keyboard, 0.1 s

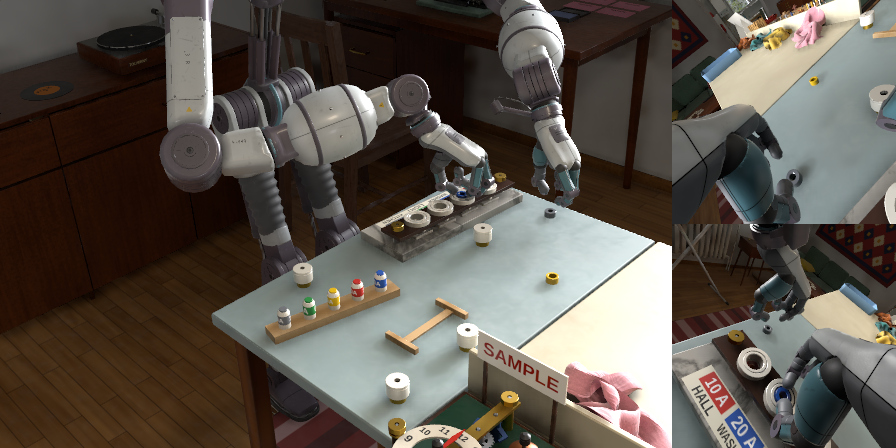R 219 837 1517, 1 100 1, 89 -1 -45, 7, tips 24 37 133, 27 74 136, 9 55 80. L 409 853 1513, -1 100 0, -39 0 92, 19, tips 24 -30 133, 25 -86 135, 8 -55 93. Base. Camera 1673, -3 51 86, 100 6 0

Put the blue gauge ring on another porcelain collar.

R> x7 thumb 0 -1 1 index -1 2 1
